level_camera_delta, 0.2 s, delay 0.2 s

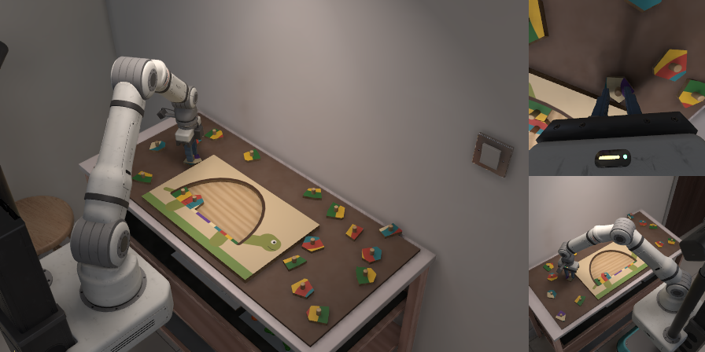R -274 1227 1594, 0 100 0, 26 0 97, 26. Base. Camera 2068, -2 64 77, 100 3 0

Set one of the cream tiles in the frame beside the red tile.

R500506500500500500474 B500500500
